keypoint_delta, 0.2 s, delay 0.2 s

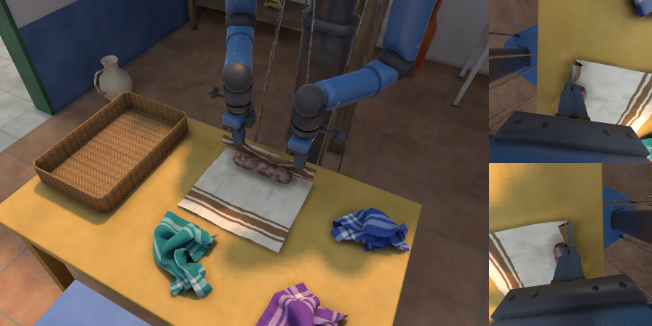R -2 735 792, 2 100 5, 47 -5 88, 2. L 167 735 701, 3 100 5, -47 6 -88, 2. Base. Camera 810, 1 72 69, 100 -2 0

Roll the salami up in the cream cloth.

R486499473506501514501500506 L485500473509499514504498506 B500500500
